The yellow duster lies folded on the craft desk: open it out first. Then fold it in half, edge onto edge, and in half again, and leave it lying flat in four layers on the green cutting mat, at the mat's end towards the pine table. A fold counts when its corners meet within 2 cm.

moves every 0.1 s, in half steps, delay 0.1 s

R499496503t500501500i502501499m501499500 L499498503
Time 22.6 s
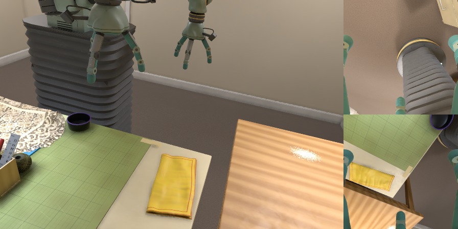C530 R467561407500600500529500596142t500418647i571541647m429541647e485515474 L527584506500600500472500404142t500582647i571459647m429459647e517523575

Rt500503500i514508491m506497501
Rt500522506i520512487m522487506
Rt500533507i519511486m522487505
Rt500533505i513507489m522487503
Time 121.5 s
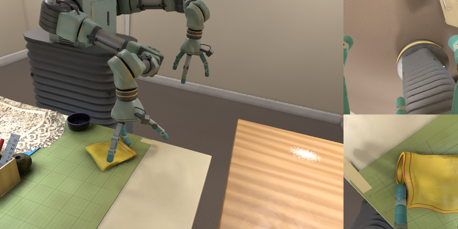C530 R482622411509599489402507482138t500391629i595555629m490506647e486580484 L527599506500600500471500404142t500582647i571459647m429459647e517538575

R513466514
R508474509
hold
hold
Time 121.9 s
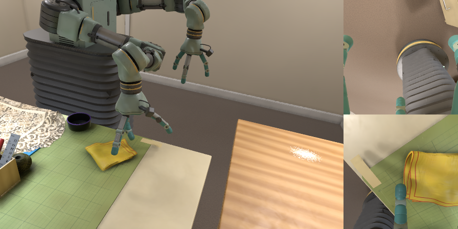C530 R484618412509599489402507482138t500391629i595555629m490506647e487577486 L527598506500600500471500404142t500582647i571459647m429459647e517538575

hold
R498506510
R497514519
R498524527
R498526525
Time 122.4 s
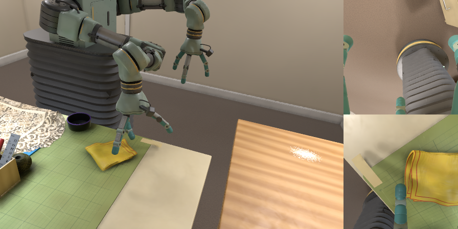C530 R484619413509599489402507482138t500391629i595555629m490506647e487577487 L527599506500600500471500404142t500582647i571459647m429459647e517538575

R496526517
R493524509
R489520500
R485512495
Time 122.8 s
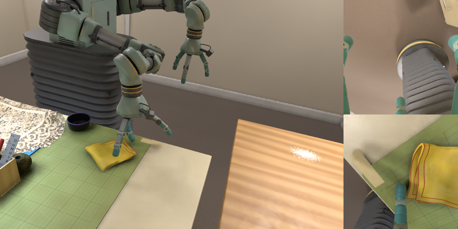C530 R484623416509599489402507482138t500391629i595555629m490506647e487580490 L527599506500600500471500404142t500582647i571459647m429459647e517538575

R481504491
R478500490
R478498490
R478498490
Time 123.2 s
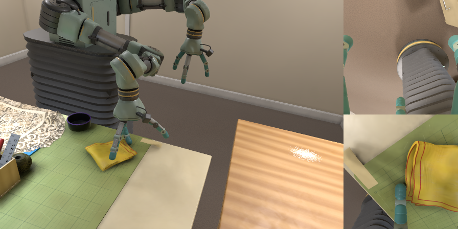C530 R481625415509599489402507482138t500391629i595555629m490506647e486582488 L527599506500600500471500404142t500582647i571459647m429459647e517538575

R478496490
R481496491
R487496495
hold
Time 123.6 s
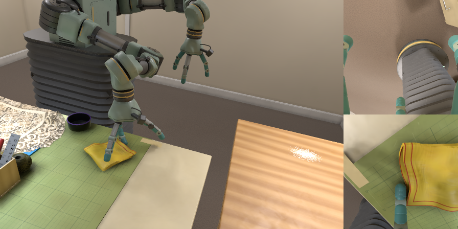C530 R478625413509599489402507482138t500391629i595555629m490506647e486582487 L527599506500600500471500404142t500582647i571459647m429459647e517538575

hold
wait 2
Re508474503
Re517440504
R498496501e522416506
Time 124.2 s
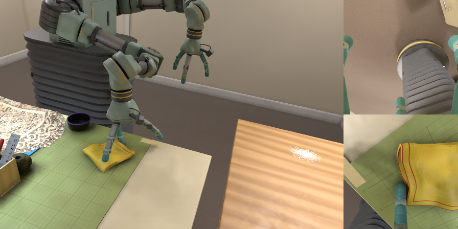C530 R477625413509599489402507482138t500391629i595555629m490506647e486582486 L527599506500600500471500404142t500582647i571459647m429459647e517538575

Re521406504
Re516408502
Re513404499
Re508400492
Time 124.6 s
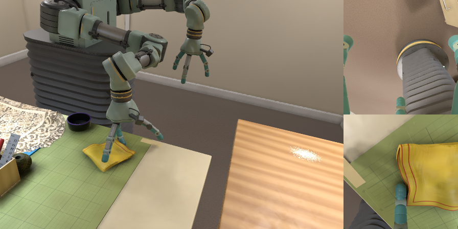C530 R477625413510599489402508482138t500391629i595555629m490506647e489567487 L527599506500600500471500404142t500582647i571459647m429459647e517538575

Re503396486 Le499504498
Re497392482
R499496503e490396472
Re483396466
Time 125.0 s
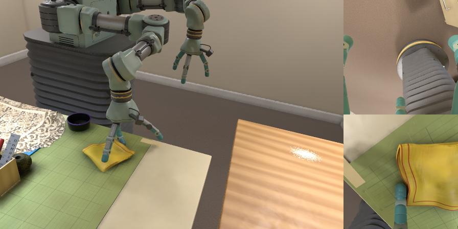C530 R477625413509599489402507482138t500391629i595555629m490506647e490551485 L527599506500600500471500404142t500582647i571459647m429459647e517538575

Re477396462
Re470398454
Re463400448
R503494503e466420456
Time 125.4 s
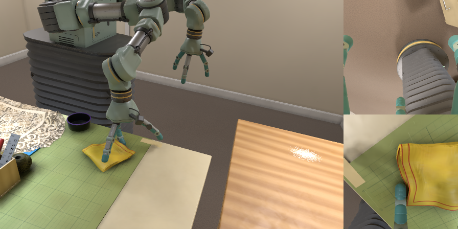C530 R477625413509599489402507482138t500391629i595555629m490506646e487533479 L527599506500600500471500404142t500582647i571459647m429459647e517538575

R509490507500498500500e478450479
R516484513e491472504
R519476518
R521466524
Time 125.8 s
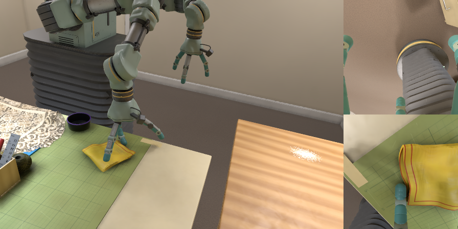C530 R478625413509599490402507481138t500391629i595555629m490506646e482522474 L527599506500600500471500404142t500582647i571459647m429459647e517538575

R521458530
R524454542
R529452557
R531456574501500502500
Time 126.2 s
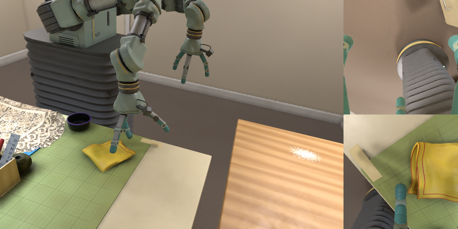C530 R482619417509599490402507481138t500391629i595555629m490506646e482518480 L527599506500600500471500404142t500582647i571459647m429459647e517538575

R534456581
R530462576
R524468562e493480560
R513480542500500500500e491482534
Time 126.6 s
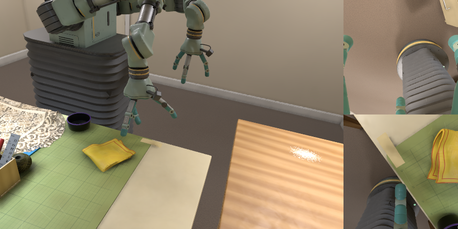C530 R488612429509599490402507481138t500391629i595555629m490506646e482514494 L527599506500600500471500404142t500582647i571459647m429459647e517538575

Re493486514
hold
hold
hold
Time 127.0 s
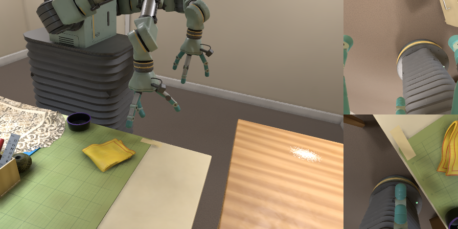C530 R490610434509599489402506481138t500391629i595555629m490506646e480511498 L527599506500600500471500404142t500582647i571459647m429459647e517538575

hold
hold
Ri490494509m491506500
Ri480489515
Ri481489513
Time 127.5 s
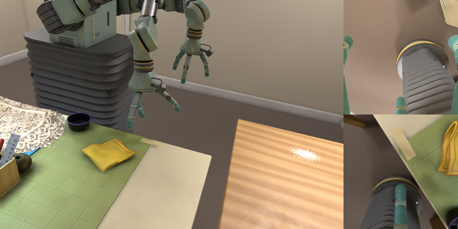C530 R490610434509599490402507481137t500391629i590552634m486508646e480511498 L527598506500600500471500404142t500582647i571459647m429459647e517538575

Ri479488512m496502500
Ri478488509
Ri478487507
Ri478487505
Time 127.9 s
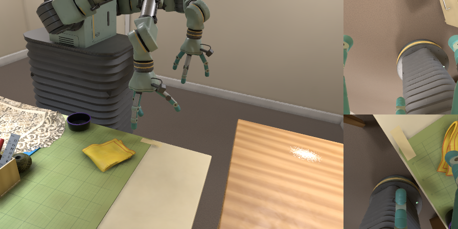C530 R490610434509599490402507481121t500391629i564537649m481512646e480511498 L527599506500600500471500404142t500582647i571459647m429459647e517538575

Ri478487502
Ri478487500
Ri478488498
Ri483490497
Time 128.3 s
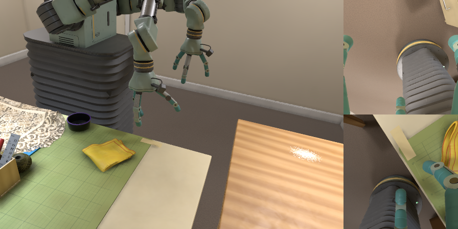C530 R490610434509599490402507481100t500391629i537521652m480512646e480511498 L527599506500600500471500404142t500582647i571459647m429459647e517538575

Ri487493496
Ri492495496
hold
R497498499500498500500
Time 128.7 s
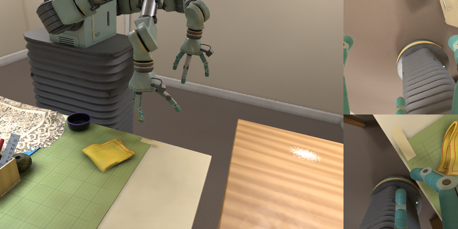C530 R490610434509599490402507481088t500392630i521512648m480512646e480511498 L527599506500600500471500404142t500582647i571459647m429459647e517538575

R494500492501492502500t500497498
R488504481502484504500t500497498
R480508469504474505500t500497498
R475512456505464507500t500496498
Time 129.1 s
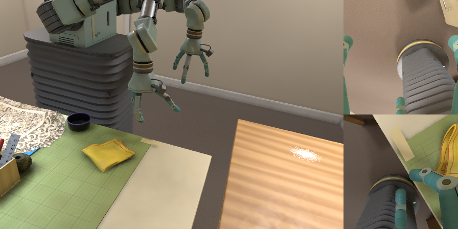C530 R489611432508599491403505475088t500390629i520511647m480512646e480512495 L527598506500600500471500404142t500582647i571459647m429459647e517538575

R470514450505458507500
R468516446506454508500t500498498
R468516444506454508500
R470514445506454508500t500499499
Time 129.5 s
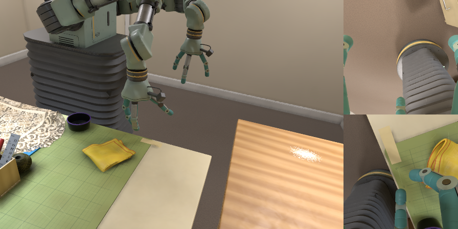C530 R485613424505600495411503455090t500387627i520511647m480512646e481513486 L527599506500600500471500404142t500582647i571459647m429459647e517538575

R472514449504458509500
R476510458503464507500
R480508469502472506500
R485504480502482504500
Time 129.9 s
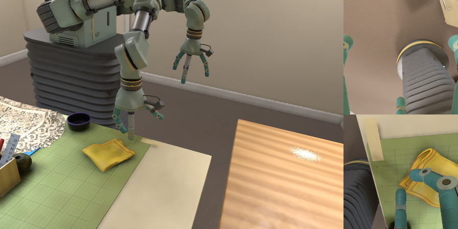C530 R480616416501600499423500436091t500386626i520511647m480512646e480517476 L527599506500600500471500404142t500582647i571459647m429459647e517538575

hold
hold
hold
hold
R499510503e501508491
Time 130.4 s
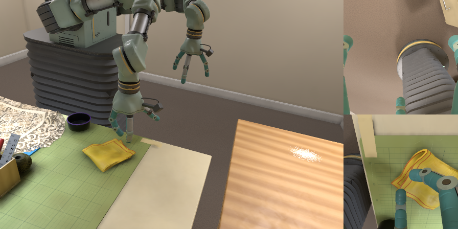C530 R479617414500600500427500431091t500386626i520511647m480512646e480518473 L527599506500600500471500404142t500582647i571459647m429459647e517538575

R499522503
R499536503
R501540502
R501540502500498500500
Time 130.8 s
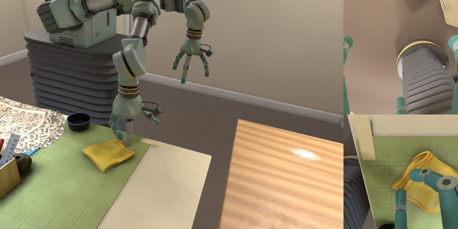C530 R479621414500600500427500431091t500386626i520511647m480512646e480519472 L527599506500600500471500404142t500582647i571459647m429459647e517538575

R499536503
R499524503
hold
hold
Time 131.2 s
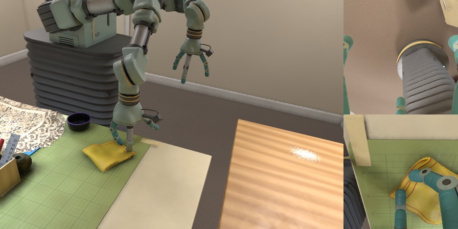C530 R479626414500600499428500431090t500386626i520511646m480511646e482524470 L527598506500600500471500404142t500582647i571459647m429459647e517538575

hold
R497506503
hold
Ri488493498m512493498
Ri486492496m514492496
Ri486492495m514492495
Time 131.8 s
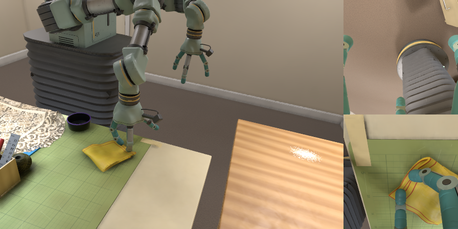C530 R479626414500600499428499431087t500386626i518510646m482510646e482524471 L527599506500600500471500404142t500582647i571459647m429459647e517538575

Ri486492494m514492494
hold
hold
hold
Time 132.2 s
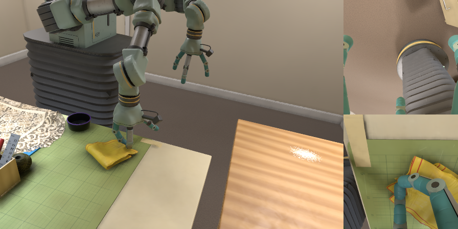C530 R479627414500600500428500431067t500386626i505500642m494501642e482524470 L527599506500600500471500404142t500582647i571459647m429459647e517538575

Rt500501501
Rt500502501
Rt500503502
Rt500503502
Rt500503502
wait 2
R496488502
R495478498
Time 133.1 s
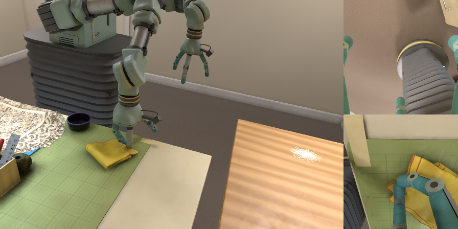C530 R479627414500600500428500431064t500391629i505500642m494501642e482524470 L527598506500600500471500404142t500582647i571459647m429459647e517538575

R492470497500502500500
R492468497
R495474498
hold
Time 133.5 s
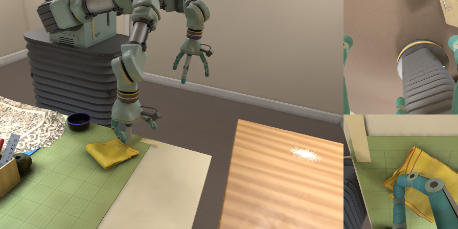C530 R478623413500600500427500431064t500391629i505499642m494500643e481522470 L527599506500600500471500404142t500582647i571459647m429459647e517538575

hold
hold
hold
R492492497
R485486491
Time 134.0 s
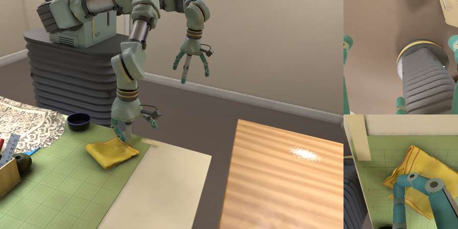C530 R478622413500600500427500432064t500391629i505499642m494500643e481521470 L527599506500600500471500404142t500582647i571459647m429459647e517538575

R476484484
R473484481
R473488481
R476490484500498500500
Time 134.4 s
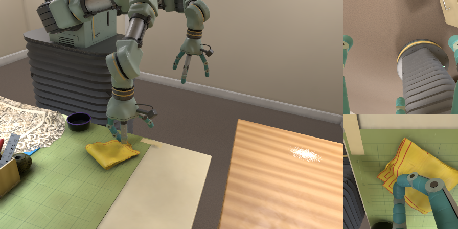C530 R475620411500600500427500432064t500391629i505499642m494500643e480520468 L527598506500600500471500404142t500582647i571459647m429459647e517538575

R483494490
hold
R496496500
hold
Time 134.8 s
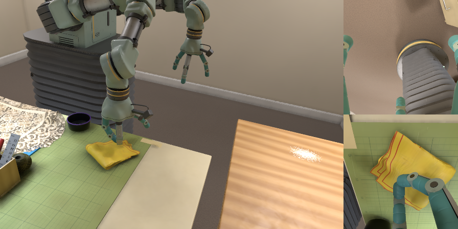C530 R472619409500600500428500431064t500391629i505499642m494500643e478520466 L527599506500600500471500404142t500582647i571459647m429459647e517538575

hold
Rt500503502i511510503m489510503
Rt500500499
Rt500499499i512510503m488509503
Ri513508503m488507502
hold
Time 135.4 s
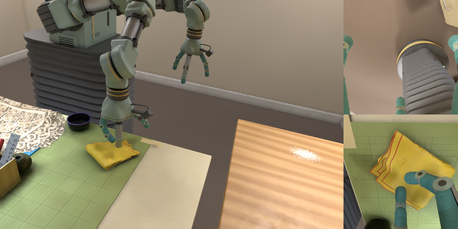C530 R472619408500600500428500431080t500392629i515508645m484509645e478520466 L527599506500600500471500404142t500582647i571459647m429459647e517538575

hold
hold
Ri501501500
Rt500497498
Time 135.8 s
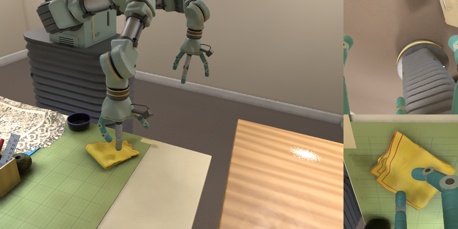C530 R472619408500600500428500431092t500393631i524514647m476514647e478520466 L527599506500600500471500404142t500582647i571459647m429459647e517538575

Rt500497498
Rt500497498
Rt500497498
Rt500497498
Rt500497498
R505498507
R516498513
R529500522t500501501
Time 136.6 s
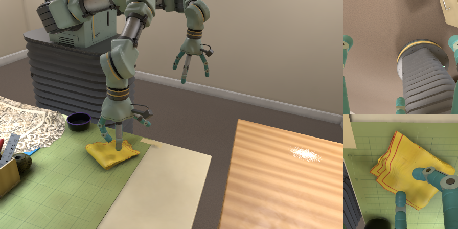C530 R472619409500600500428500431097t500386626i524514647m476514647e478520466 L527599506500600500471500404142t500582647i571459647m429459647e517538575

R540504529499502498500e512506523
R538512527
R528522521
R516530513
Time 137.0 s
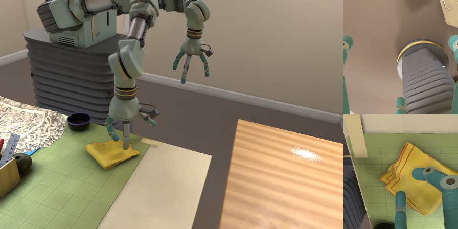C530 R478620412500600500427500431097t500387627i524514647m476514647e480520470 L527598506500600500471500404142t500582647i571459647m429459647e517538575

R505534507
R502528504
R499516503
hold
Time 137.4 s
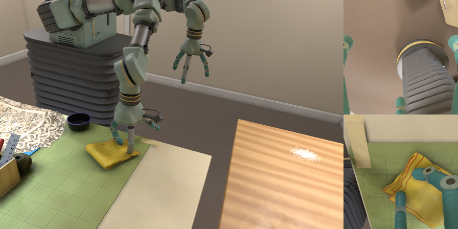C530 R480625413500600500427500432096t500387627i524514646m476514646e481523470 L527599506500600500471500404142t500582647i571459647m429459647e517538575

hold
hold
Rt500500499i491495500m509495500
Ri487492497m513493498
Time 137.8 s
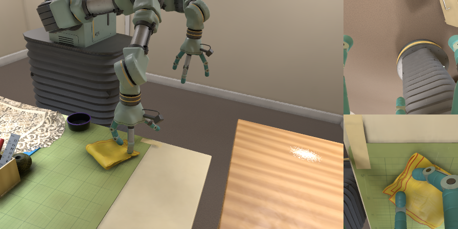C530 R480625413500600499427500432096t500387627i524514646m476514646e482524470 L527598506500600500471500404142t500582647i571459647m429459647e517538575

Rt500499499i486492497m514492498
Rt500498499i486492496m514492496
Ri486492495m514492495
Rt500500501i487493495m513493495
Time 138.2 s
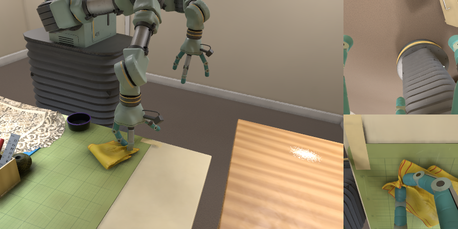C530 R480626413500600500427500432075t500386626i510505643m490505644e482524470 L527599506500600500471500404142t500582647i571459647m429459647e517538575

Rt500502501
Rt500502501m511496495
hold
Rt500498499
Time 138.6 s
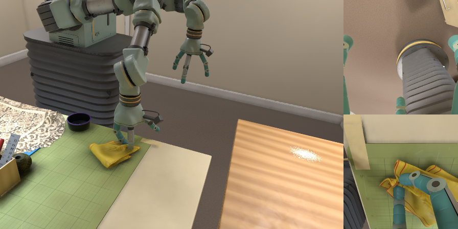C530 R480626413500600500427500432070t500389628i508501643m491502644e482524470 L527598506500600500471500404142t500582647i571459647m429459647e517538575

hold
Ri490498495
Rt500501501
hold
R497498503
R496490502
R496482500501498502500
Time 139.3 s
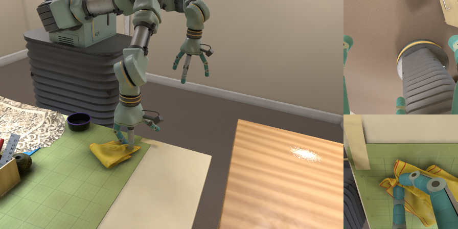C530 R480626413501600500427500432071t500387627i508501643m491501644e482524470 L527598506500600500471500404142t500582647i571459647m429459647e517538575

R493476499
R493476499
hold
hold
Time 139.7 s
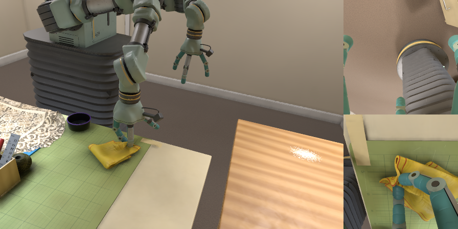C530 R480623413500600500428500431070t500387627i508500643m491501644e481523470 L527599506500600500471500404142t500582647i571459647m429459647e517538575

hold
hold
R495492498505500496500
R491484495507500491500
R485476489515500483500
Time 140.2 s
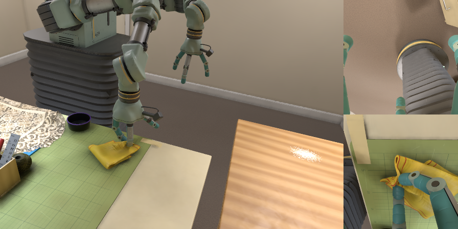C530 R479622413500600501428501431070t500387627i508500643m491501644e481522470 L527599506500600500471500404142t500582647i571459647m429459647e517538575

R479470485517500480500
R472470479520500476500
R470472476520500476500
R467478473521500478500
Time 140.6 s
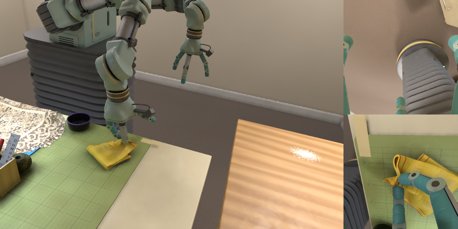C530 R476618410512599511429516432070t500387627i508500643m491501644e475517461 L527598506500600500471500404142t500582647i571459647m429459647e517538575

R465484474519500479500
R466488477516500482500
R473490481513500486500
R482492488
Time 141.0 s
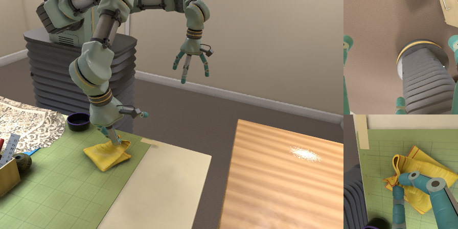C530 R471616406523595521431531434070t500387627i508500643m491501644e465513448 L527599506500600500471500404142t500582647i571459647m429459647e517538575

Re482502477
hold
hold
hold
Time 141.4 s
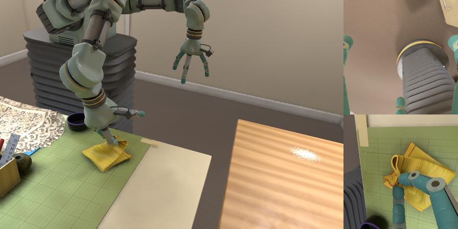C530 R470616405525594524432534435070t500387627i508500643m491501644e461513443 L527599506500600500471500404142t500582647i571459647m429459647e517538576

hold
R492496497503500497500
R485496491506500493500
R477496486509500490500
R473496481511500489500
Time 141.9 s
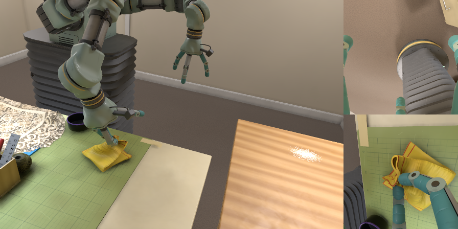C530 R469616404526593525432536436070t500387627i508500643m491501644e460513441 L527599506500600500471500404142t500582647i571459647m429459647e517538576

R473496483511500489500
R477496486509500490500
R485496491506500493500
hold
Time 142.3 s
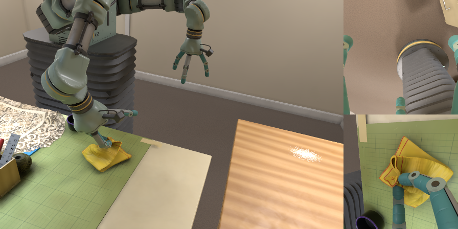C530 R466615401532590530435544438070t500387627i508500643m491501644e454514435 L527598506500600500471500404142t500582647i571459647m429459647e517538576

hold
hold
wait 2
R500498506497500503500
R504500509492500508500
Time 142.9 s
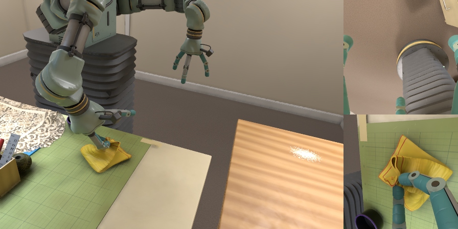C530 R465615400533589531436545439070t500387627i508500643m491501644e452514433 L527599506500600500471500404142t500582647i571459647m429459647e517538576

R511504515487500514500
R515508520480500519500
R519512525476500525500
R522514527473500529500
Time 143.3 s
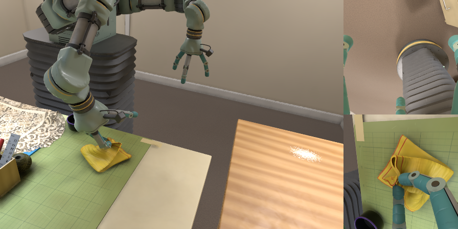C530 R466616402527593526433538436070t500387627i508500643m491501644e457514438 L527598506500600500471500404142t500582647i571459647m429459647e517538576

R522516527473500529500
R522516527473500529500
R518516523475500524500
R516516517478500520500
